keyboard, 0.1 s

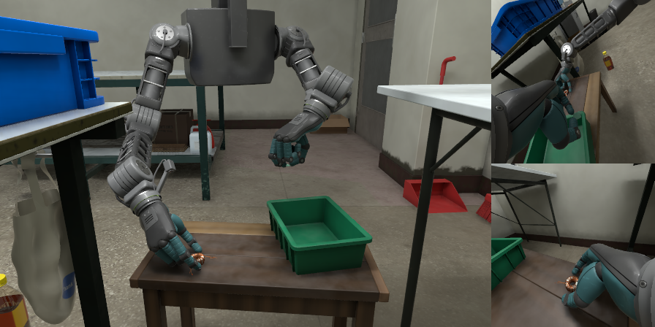R -107 379 601, 64 77 6, 10 -1 -99, 29, tips 15 16 124, 15 77 125, 6 44 74, -10 40 66. L 98 249 771, -3 100 -2, 89 4 46, 2, tips 17 -34 106, 18 -58 108, 6 -44 67, -10 -41 60. Base. Camera 814, 0 29 96, 100 2 0

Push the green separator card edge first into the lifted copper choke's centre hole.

R> x8 L> x2
